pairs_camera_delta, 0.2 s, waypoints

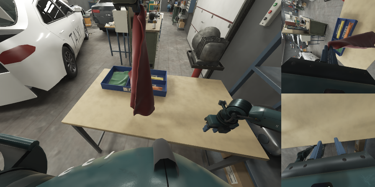R 366 192 536, 2 64 77, 100 5 -7, 40. L -12 -238 272, 15 -17 97, -10 98 18, 4. Base. Head 10 45. Camera 626, 0 -71 -71

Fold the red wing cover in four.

R: position x=+0 y=+0 z=+0 rotation rx=+0.7 ry=+0.2 rz=-0.1 | L: position x=-1 y=+0 z=+0 rotation rx=-0.1 ry=-0.4 rz=+0.0 grip=-2 | base forward=+0 left=-1 turn_left=+0.0 | head pan=+0.2 tilt=+0.0
